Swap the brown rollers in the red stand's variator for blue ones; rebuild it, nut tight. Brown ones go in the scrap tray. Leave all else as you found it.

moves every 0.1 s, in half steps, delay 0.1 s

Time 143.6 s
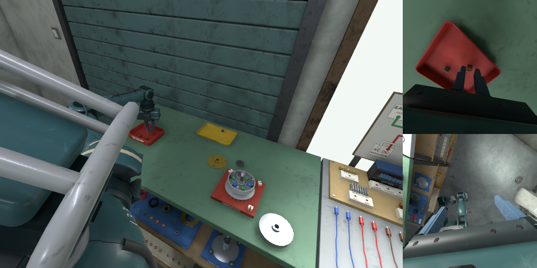C536 R552582219500600499518499402110e493544175 L440649463500600500600500501021e399590400

L595478517520514496500
L604496519520514496500
L608500520521514494500
L608500520521514494500
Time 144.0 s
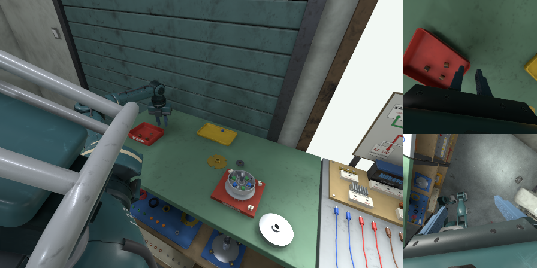C536 R552582219500600499518499402110e493544175 L458643466504599513600498491027e405590404

L606500518522514496500
L608500518522514496500
L608500518522514496500
L608500518521514494500
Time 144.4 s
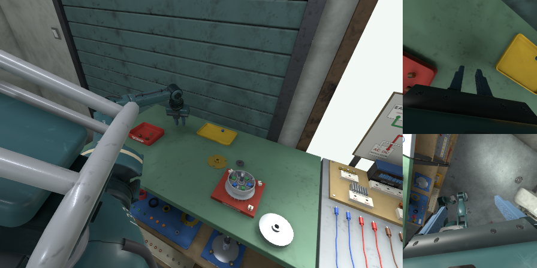C536 R552582219500600499518499402110e493544175 L482643470510596528598496480027e416592410

L606498518521514494500
L606498518522514496500
L608500518522514496500
L608498518521514494500
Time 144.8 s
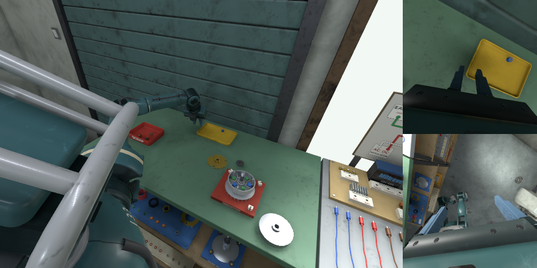C536 R552582219500600499518499402110e493544175 L506643473517590541595496469027e430595414

L608498518521514494500
L603500517522512496500
L593514516520512496500e571514501
L573530514518512497500e556510498
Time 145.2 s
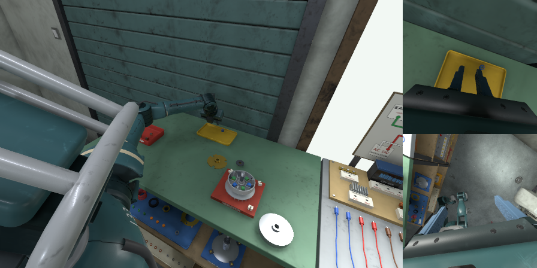C536 R552582219500600499518499402110e493544175 L529643477525582552591498459027e447599416

L540530509
L511528503504502499500
L496516501
hold
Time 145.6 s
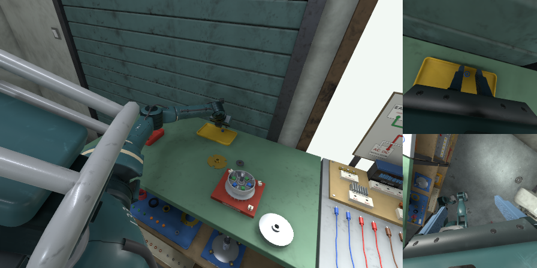C536 R552582219500600499518499402110e493544175 L540649478529577557589500454027e455601415

hold
hold
L499516498
L497530497
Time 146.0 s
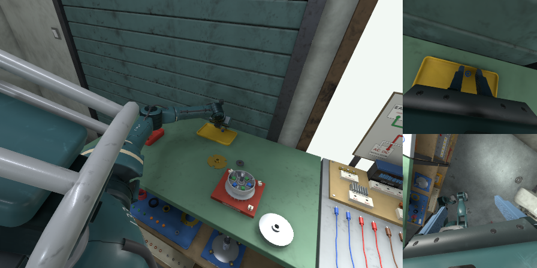C536 R552582219500600499518499402110e493544175 L539650478529577557589500454027e455601415

L497532497
L498526499
L500514500
hold
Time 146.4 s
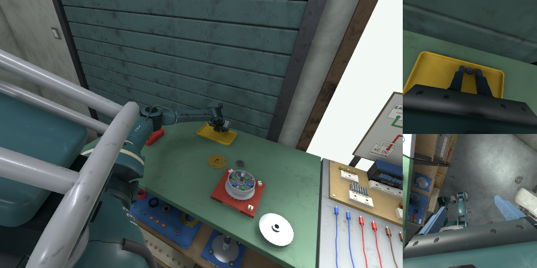C536 R552582219500600499518499402110e493544175 L538656478529577557589500454027e455603415

hold
L499500498500500500473
hold
hold
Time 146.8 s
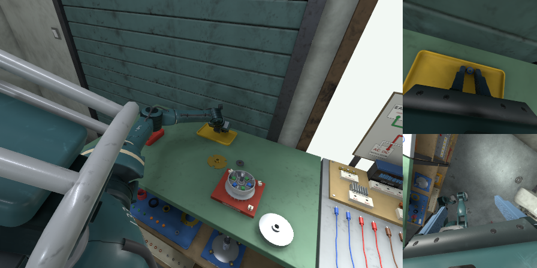C536 R552582219500600499518499402110e493544175 L539657477530577557589500454018e455603415

hold
hold
hold
L501482502
L499462498498498501500
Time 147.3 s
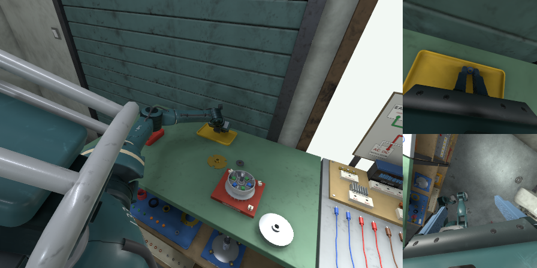C536 R552582219500600499518499402110e493544175 L538657478529577557589500454014e455603415

L495450485487494500500
L489448472476488497500
L484458455470484497500
L479472437466484498500
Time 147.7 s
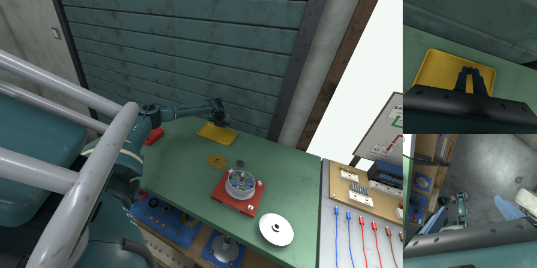C536 R552582219500600499518499402110e493544175 L537646473527583549592494460014e453600415

L475486430466484498500
L472496429466482498500
L472502429464482498500
L474504426464484498500
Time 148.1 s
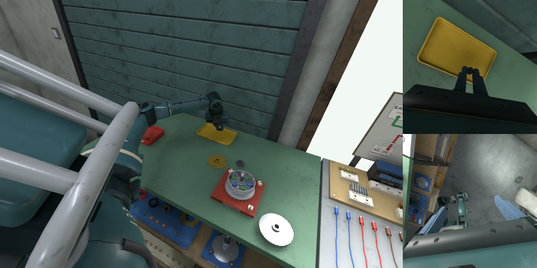C536 R552582219500600499518499402110e493544175 L531643458523592530596484475014e448598416

L473506425464484498500
L473504425464482498500
L474504426466482498500
L474502426466484498500
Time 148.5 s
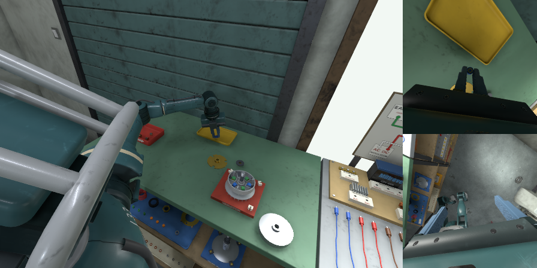C536 R552582219500600499518499402110e493544175 L525643442522597508597479493014e442597416

L474502426464484498500
L474502426464482498500
L476502426464482498500
L476500426464482498500
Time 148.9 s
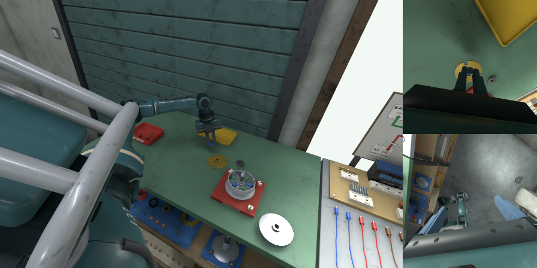C536 R552582219500600499518499402110e493544175 L519643426524596486597478511014e434595415

L474500426466484498500e458496494
L474500426466484498500
L476498428465482496500
L476500428464482498500
